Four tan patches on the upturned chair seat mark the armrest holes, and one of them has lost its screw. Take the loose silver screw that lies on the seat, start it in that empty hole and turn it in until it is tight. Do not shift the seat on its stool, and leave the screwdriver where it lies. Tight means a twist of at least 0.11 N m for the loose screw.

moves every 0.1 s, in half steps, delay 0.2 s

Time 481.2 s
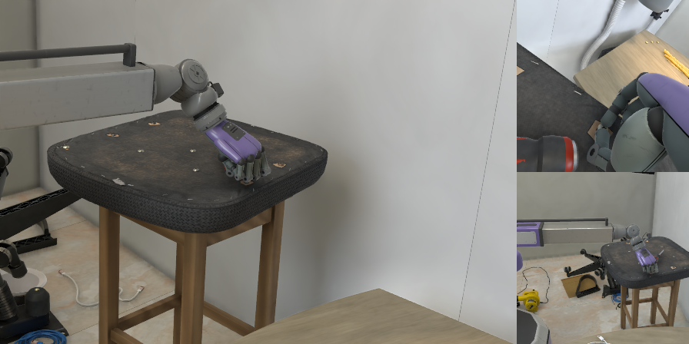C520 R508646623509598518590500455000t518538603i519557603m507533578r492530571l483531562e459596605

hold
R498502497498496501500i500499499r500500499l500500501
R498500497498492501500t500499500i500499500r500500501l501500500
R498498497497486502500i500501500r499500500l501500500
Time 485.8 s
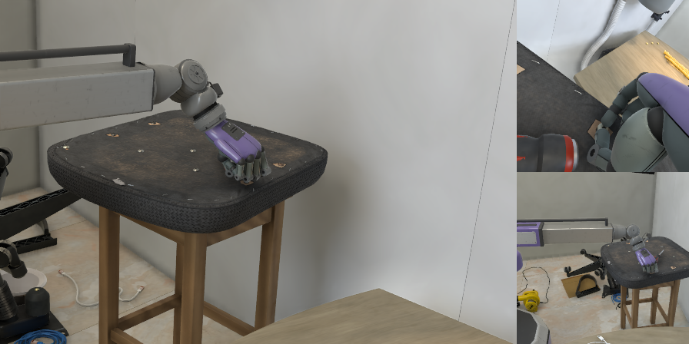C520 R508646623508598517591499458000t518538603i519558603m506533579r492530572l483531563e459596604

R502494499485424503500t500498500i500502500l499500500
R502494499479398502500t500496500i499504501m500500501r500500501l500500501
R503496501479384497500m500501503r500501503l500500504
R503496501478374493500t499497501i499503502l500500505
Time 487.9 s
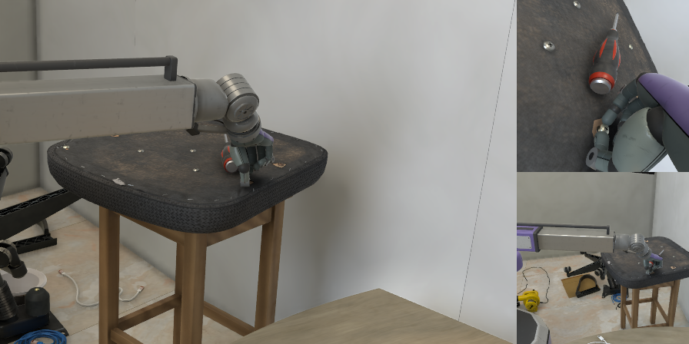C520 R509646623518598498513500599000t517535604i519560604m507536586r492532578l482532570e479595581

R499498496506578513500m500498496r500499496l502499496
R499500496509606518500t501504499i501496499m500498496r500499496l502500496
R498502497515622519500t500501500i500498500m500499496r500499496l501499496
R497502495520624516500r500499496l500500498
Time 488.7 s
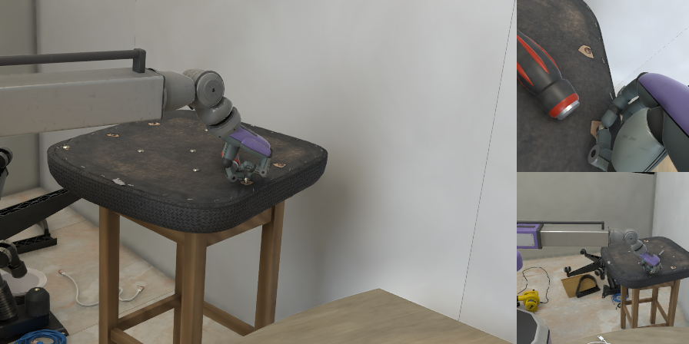C520 R508646623498600506598500522000t517538602i519557602m507533578r492530571l483531562e463595595

R496504498514580496500m500500501l500501502
R498504497505536497500
hold
Rt500503499i501496499m500500499r500500498l501500500
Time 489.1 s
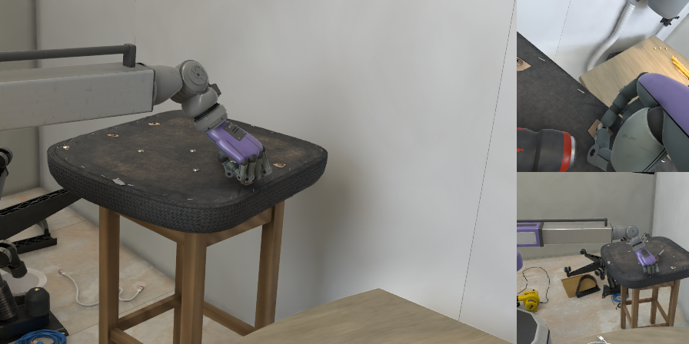C520 R508646623509598517590500457000t518538603i519558602m507533578r492530571l483531563e459596605

hold
R498502497499498503500i501497499
R499500498499496503500t499499500i499501500m500501503r500500502l500500502
R499498498498490501500t499496501i499505502m499502507r499501506l500501506
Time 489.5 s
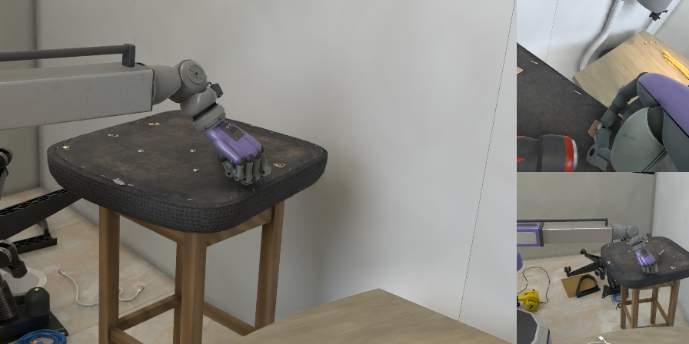C520 R508646623509598517590500456000t519538603i520557603m507533578r492530570l483531563e459596605

R499496498497482502500t499494502i499506502m499503508r499502507
R501494497492462503500i499507503m500501505r500501503l500501506
R502494499488436503500t500498500i499504501m500501503r500501502l500501502
R502494499484410501500i500501500l500501502
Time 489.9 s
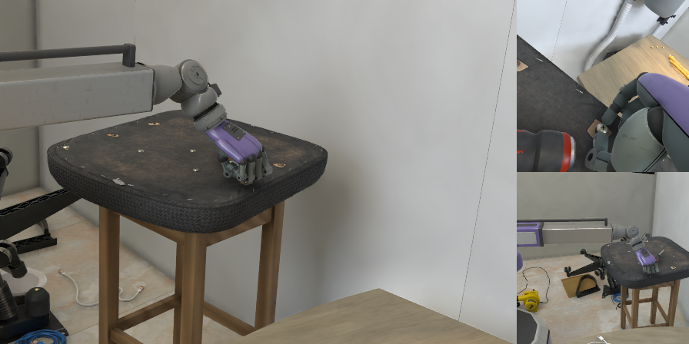C520 R508646623506599515595500468002t518532605i519563605m506536586r491531577l482532569e459595603

R502494499480390499500
R502496499478376496500i500499500
R504498499479372490500
R503500501480372484500
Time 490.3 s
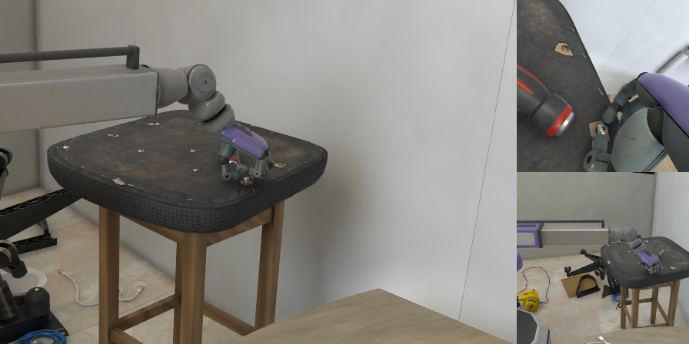C520 R508645622499600503594500535003t518532604i519564605m506536587r491532578l482532570e464594591

R501500502485372481500
R500500500489384481500
R500500500496402483500
R498500501499432488500
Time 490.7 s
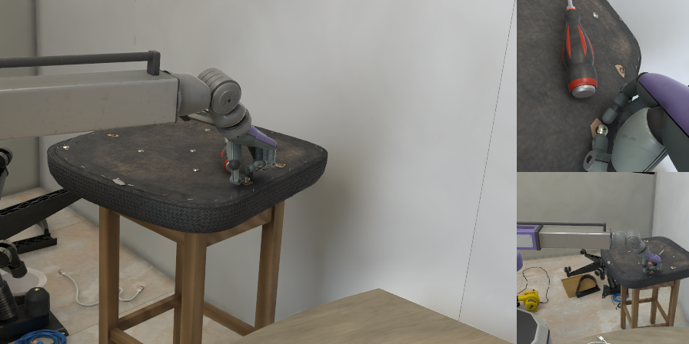C520 R509646622514599495530501595003t518532604i518563605m506536587r491532578l482532570e475594583

R500500500501464494500
hold
hold
R497498499
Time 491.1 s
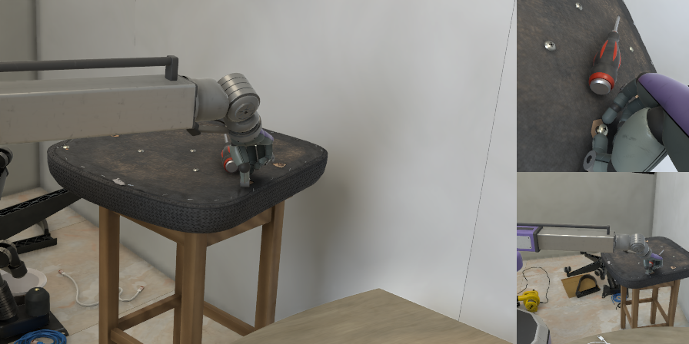C520 R509646623519598499507500600003t518532604i518563605m506536587r491532578l482532570e481595581

Rt500502500i500498500
R497498499500502500500t500505500i501495499
hold
R499498498498504501500i501495499
R499498498498506501500t500499499i500498499
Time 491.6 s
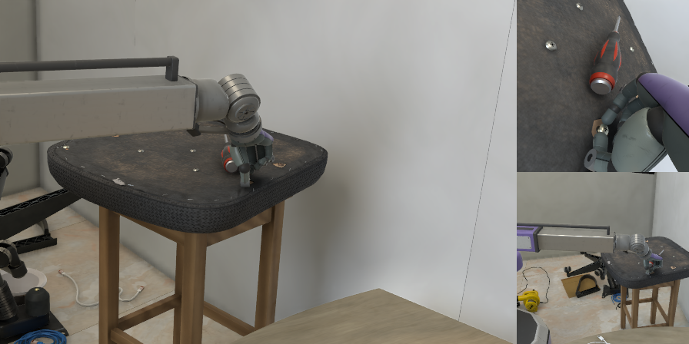C520 R509646623519598499508500600000t518536604i519560604m506536587r491532578l482532570e480595581

R499498498501510502500t500502497i500495497m500499497r500499497l501499499
R499500498502514503500t501506496i501492495m500498496r500499496l501499496
R501500497502528506500m500498496r500499496l502499496
R501500497501546509500t500502499i500498499m500498496r500499496l502499496
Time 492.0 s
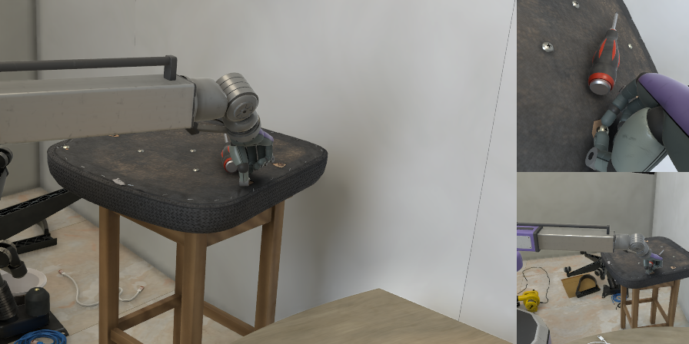C520 R509646623517599498515500599000t518536602i519557603m506535584r492531577l482532569e479595581

R499502496506578513500t500500501i500500501m500498496r500499496l501500497
R499502496509606518500m500499496r500499496
R498502494515622519500i500499500r500499496
R498504494519626514500
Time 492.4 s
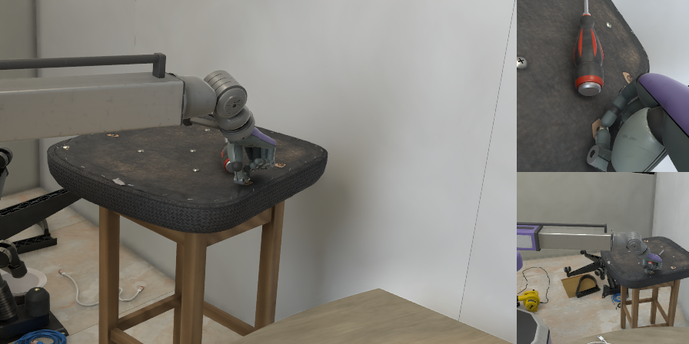C520 R508646623506600495558500582000t517537602i519557603m506533580r492530572l483531564e472594585

R498504494521626510500t501500500m500501500r500500498l500500501
R497504492522626504500t500503499i500496499r500500499
R496504493524628501500
R494504494521620496500
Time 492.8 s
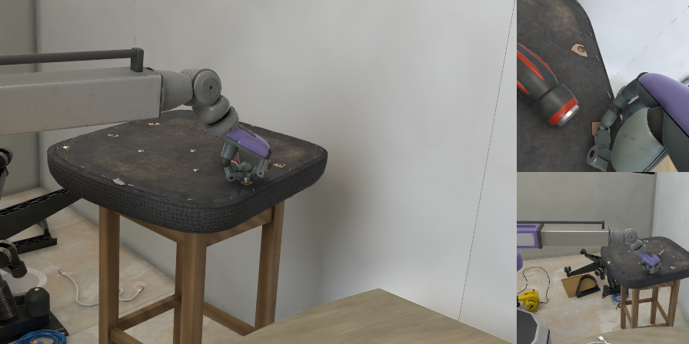C520 R508646623499600509599500511000t518537603i519557602m506534579r492530571l483531563e463595595

R495504496514582496500
R497504495505538497500
hold
hold
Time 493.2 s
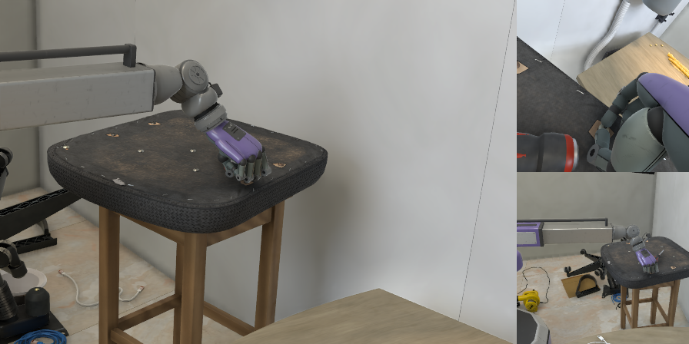C520 R508646623509598517590500456000t518538603i519557603m506534579r492530571l483531563e459596605

hold
R497500495500498500500t500501500i500498500
R497498495498494501500t500500501i500499500r500500499l500500499
R497496495497486502500t500499500i500501500r500500499l500500499
R498496497497474502500r500500501l500500501
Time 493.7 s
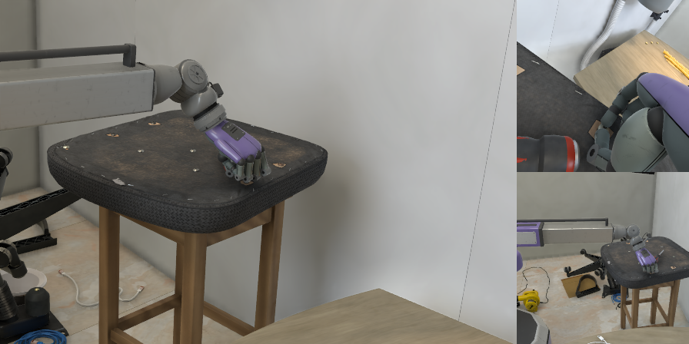C520 R508646623509598517590499457000t519538603i519557603m506534579r492530571l482531563e459596605

R501494497492450503500t500498499i500501500r500500501l500500501
R502494499485424503500t500498500i500501500
R502494499481398501500t500496501i499504501r500500499
R503496501479382497500t499497500i499505501m500500502r500500501l500500502
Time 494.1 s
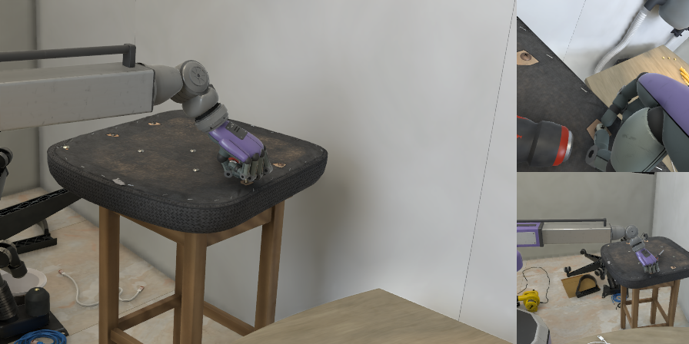C520 R508645622502599512599500486000t519536603i519559603m506534579r492530572l482531563e460595599

R504496499478376493500t499498500m500501503r500501503l500501502
R503498501479372487500m500501503l500501502
R503500501483372482500t500499501m500501503r499501503l500501502
R500500500487376480500t500499501i500500501m500501503r499501503l500501505
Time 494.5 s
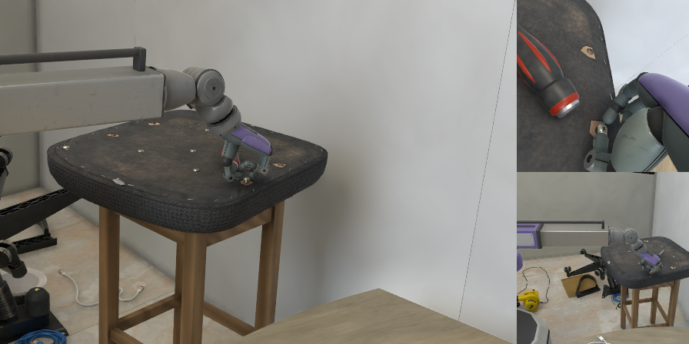C520 R508645622504600496571501571001t518533603i518563604m506535582r492530574l482532566e468594588

R498500501492394481500m500501503
R500500500497416485500m500501503r500500502l500501502
R500502500500450493500r500500501l500500502
R500500500502480499500
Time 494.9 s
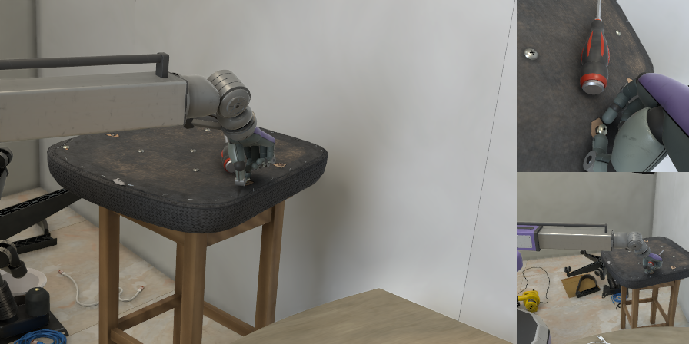C520 R509646623518598497517500599003t518532604i518564605m507536585r491531578l482532569e478594582

hold
Rm500500501
R499498498500500500500
Rt500504500i501496499
R499498498500502500500t500505500i501495499
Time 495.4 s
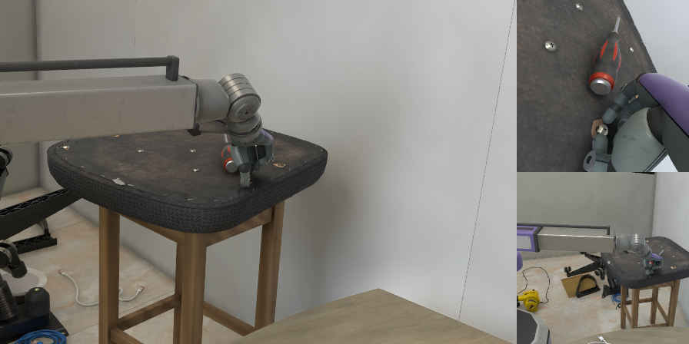C520 R509646623519598499508500600003t518532604i518563605m507536587r491531579l482532570e481595581

Ri501495499
R497498499500504500500i499500500
R499500498498506501500t500499499i500498499r500500499
R499500498499512503500t500501498i500496498m500499497r500499497l501500498
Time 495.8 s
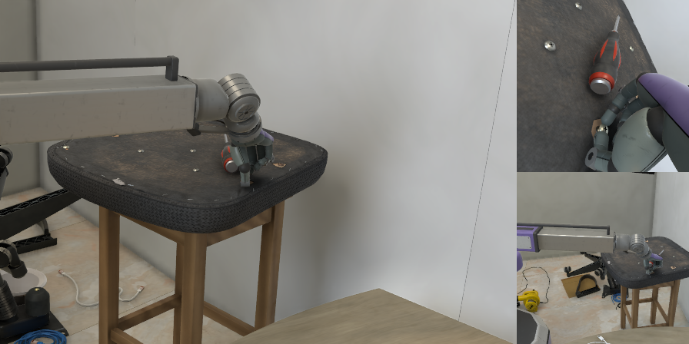C520 R509646623518598498510500600000t518536604i519560605m507536587r491531579l482532570e480595581

R499500498501522504500m500499496r500499496l501500497
R499498498502536506500t500503499i501495498m500498496r500499496l501499497
R498500497505562511500m500499496r500499496l501500497
R499500496508592516500r500499496
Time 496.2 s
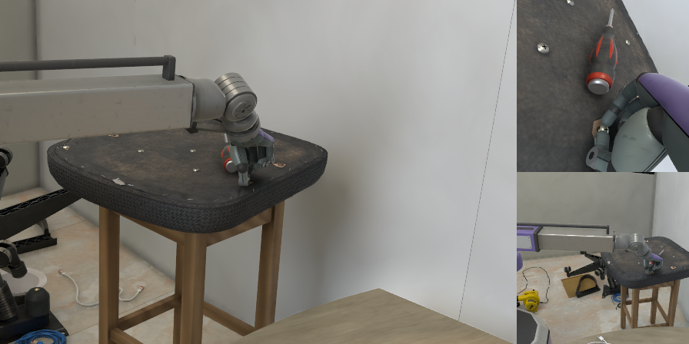C520 R509646623515599496523500597000t517536603i519558604m507535583r491531576l482532567e478595582

R498502494512614518500m500500497l501500498
R498502494516624516500t501503499i501496499r500500497
R498504494521628513500
R497504495523628506500
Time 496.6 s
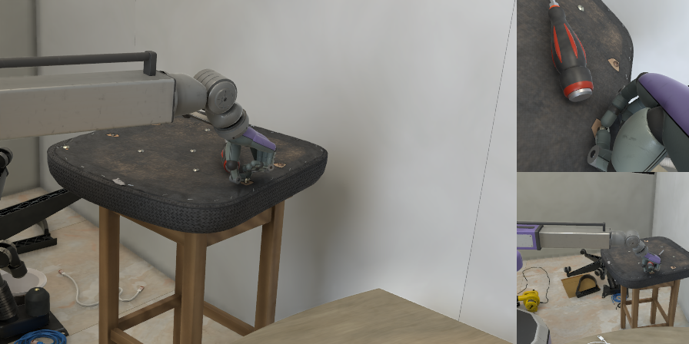C520 R508646623501600498580501560000t517538602i520557603m507534580r491530573l482531565e468594588

R497504495524628503500
R497504495523628499500
R495504496518602495500
R496504498508558494500
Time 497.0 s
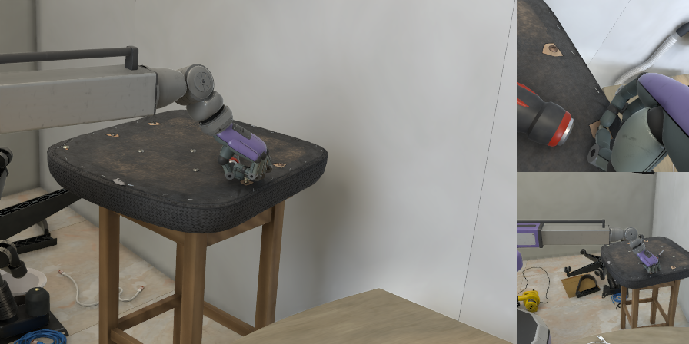C520 R508646623502599515598501479000t518538603i520556603m507534580r492530572l482531564e460595600

hold
hold
hold
R499500496498496501500t500501499i500498499r500500499
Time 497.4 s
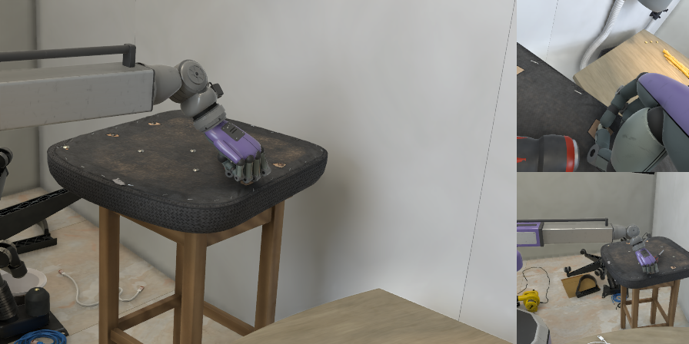C520 R508646623509598517589499455000t518538603i520556603m507534580r492530572l482531564e459596605

R499498496498492501500t500499500i500499500r500500499
R499496496498486501500i500501500r499500500
R499494498497476502500t500499500r499500500
R499494498491450504500t500499500i500502501r500500499
R502492499485422503500t500498500r500500499
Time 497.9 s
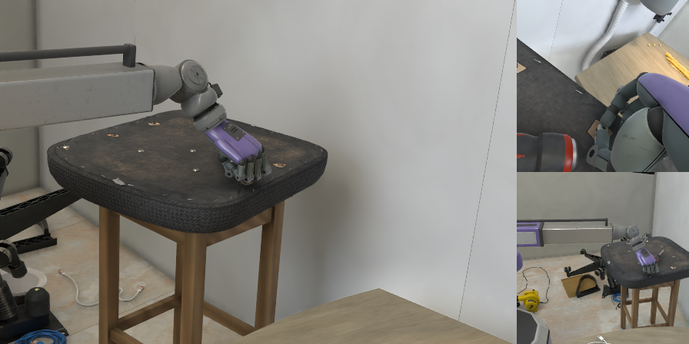C520 R508646623507598517592500461000t518537603i520557603m507534580r491530572l482531564e459596603

R502494499481398501500t500495501i500505501r501500500l500500501
R502494499479384497500t500496501i499506501m500501504r500501503l500501502
R502498499478376493500i498504501m500501505l500500504
R503498501479372487500m500502506r500501503l500500504
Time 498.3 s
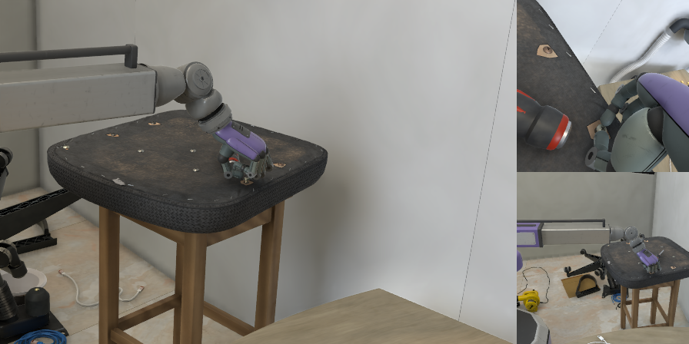C520 R508645623499600507599500515000t518533603i520561604m507534580r492530573l482531564e463594593

R503500501483372482500t499500500i499500500r500501503l500501504
R501500502487374480500
R499500503492392481500l500501502
R500500500497416485500
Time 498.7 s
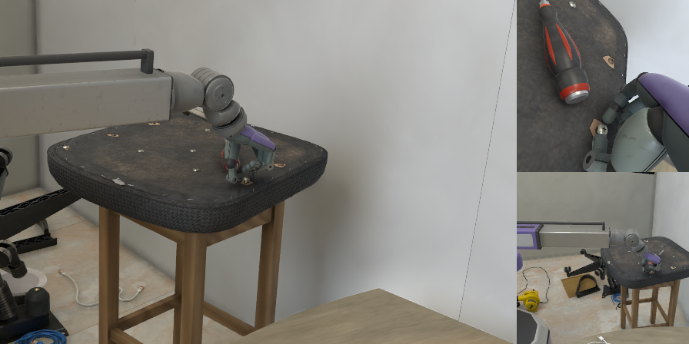C520 R509645622508600494555500584003t518532604i518564605m507536586r492531577l482532569e474594584

R500500500500450493500
hold
hold
hold
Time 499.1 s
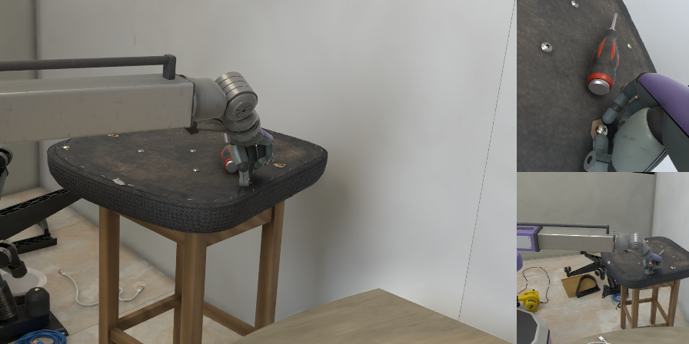C520 R509646623519598498508500600003t517532604i518564605m507536586r492532578l482532570e480594581

R497500499t500502500i500498499
R497500499500502500500t500505500i500495499
R499500498500504500500
R499500498500506500500i500496499
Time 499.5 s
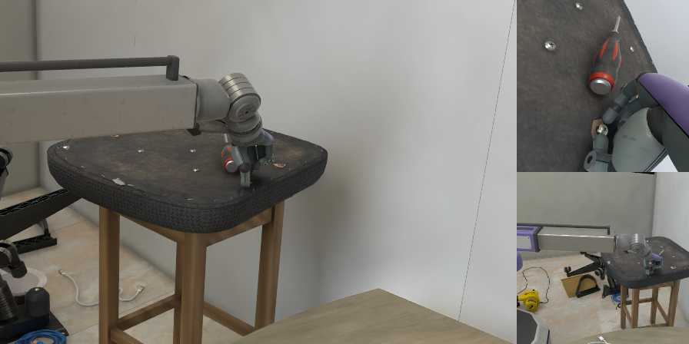C520 R509646623518598498508500600000t517534604i518562604m507536586r492532578l482532570e480595581

R499500498501508502500t500499499i500499499
R499498498502514503500t501502497i501495497m500499498r500499497l501500499
R499498498502528506500t502507495i502492495m500498496r500499496l501499496
R499498498501546509500t501508496i502491495m500498496r500499496l502499496
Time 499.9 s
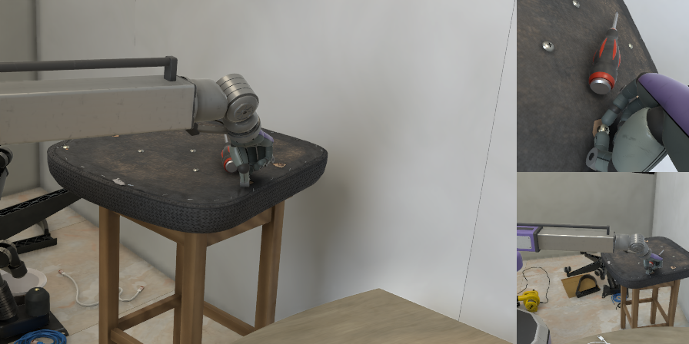C520 R509646623517598498514500599000t517535603i519559603m507536586r492532578l482532570e479595581

R498500497504578514500t501506499i501494498m500498496r500499496l502499496
R499502496509606518500t500503500i500497500m500498496r500499496l501500496
R498502494516622516500t501502500i500498500m500499496r500499496
R498502494519624514500r500499496l500500499
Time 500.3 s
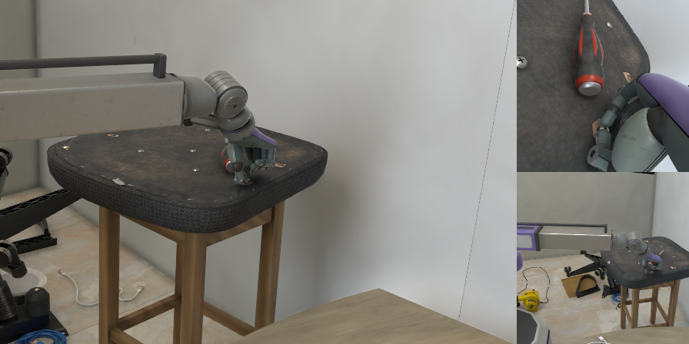C520 R508646623506600495558500581000t517538602i520557602m507534581r492530573l483531564e472594585

R497504495521626510500
R497504495523626506500m500501501r500500499l500500502
R495504496523628499500
R495504496521620496500
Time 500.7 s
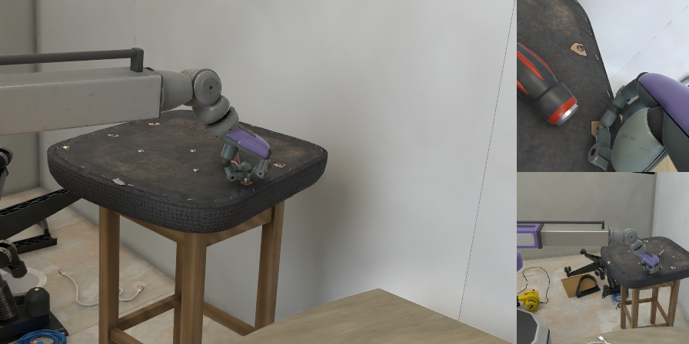C520 R508646623500599511600500501000t518539602i520557602m507534579r492530571l483531563e463595595

R497504495514582496500
R498502497
R498502497502510499500
R498502497500502500500
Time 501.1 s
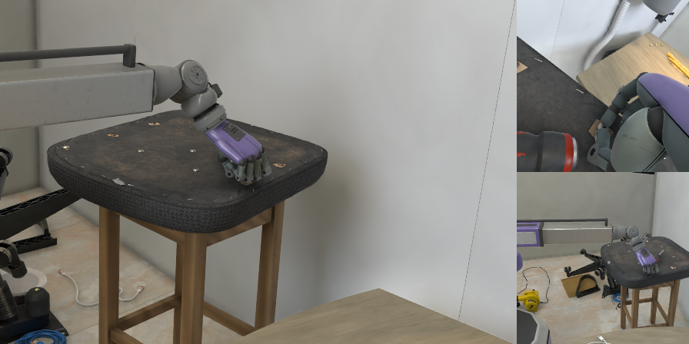C520 R508646623509598517590500456000t518538603i520557603m507534579r492530571l482531564e459596605

hold
R501502497498498501500i500498500r499500500
R499500498498496501500t499500500i500499500r499500500l500500499
R499498498498490501500t500499500i500501500r501500500l500500499
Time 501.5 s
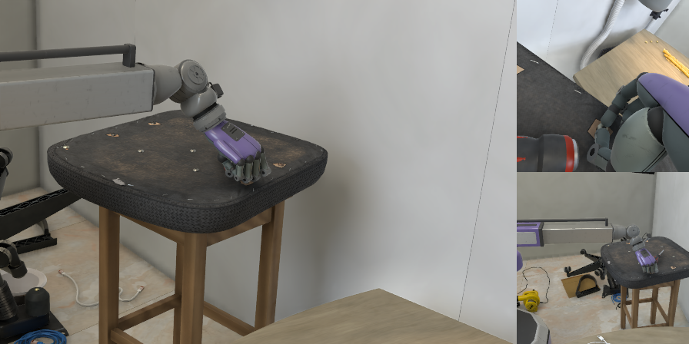C520 R508646623509598517590500456000t519538603i520557603m507534579r492530571l482531564e459596605

R499496498498482501500r501500500l501500500
R501494497494462502500t500498500i500502500l500500501
R501492497488436503500t500498500
R502494499482410502500t500496500i499504501
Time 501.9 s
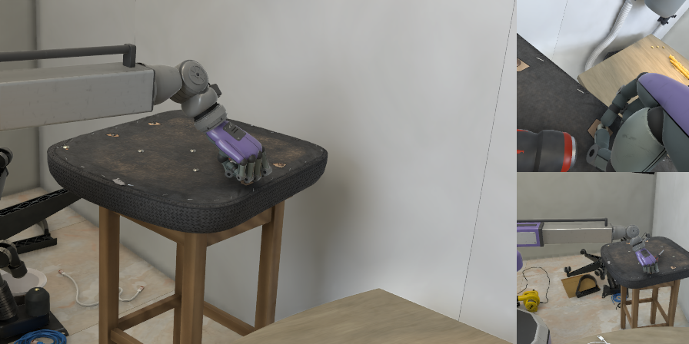C520 R508646623506599516595500468000t518537603i520559603m507534579r493530571l482531563e459595602

R503494498480390499500t500496501m500501503r499500503l500501503
R503496501478378496500t499497501i499503502m500501505r499501504l500501505
R503498498479374490500i499502501m500501505l500501502
R503500501483372485500m499501504r500501503l500501502
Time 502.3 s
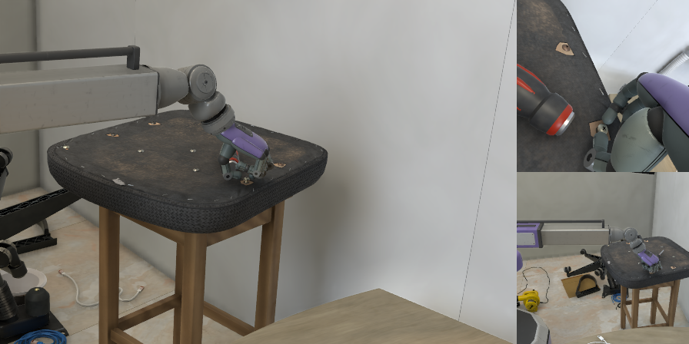C520 R508645622499600503594500535001t518533604i519562604m507535582r492530574l482531566e465594591

R501500502485372481500m499501503r500501503l500501502
R501500502489384481500l500501504
R500502500496404483500
R497502499499434488500
